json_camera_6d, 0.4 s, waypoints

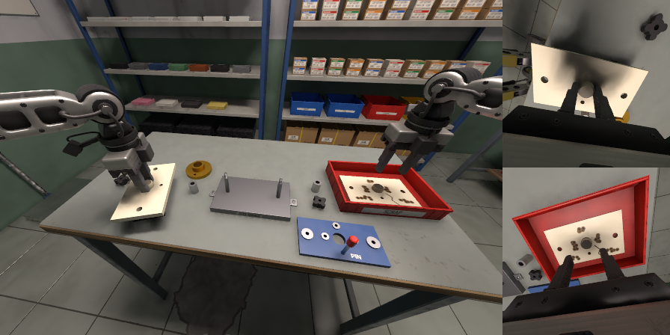R 385 2 459, 0 76 65, 99 8 -10, 50. L -280 41 447, 0 76 65, -18 -64 75, 28. Base. Head 1 40. Camera 399, 0 -76 -64
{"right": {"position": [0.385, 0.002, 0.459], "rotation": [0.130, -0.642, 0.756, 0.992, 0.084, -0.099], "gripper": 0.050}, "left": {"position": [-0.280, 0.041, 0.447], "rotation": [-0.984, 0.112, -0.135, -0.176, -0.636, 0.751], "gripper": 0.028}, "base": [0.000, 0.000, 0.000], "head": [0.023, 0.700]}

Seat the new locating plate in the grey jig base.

{"right": {"position": [0.385, 0.003, 0.459], "rotation": [0.130, -0.641, 0.756, 0.992, 0.084, -0.099], "gripper": 0.050}, "left": {"position": [-0.196, -0.012, 0.408], "rotation": [-0.925, -0.246, 0.288, 0.379, -0.598, 0.707], "gripper": 0.000}, "base": [0.000, 0.000, 0.000], "head": [0.023, 0.700]}
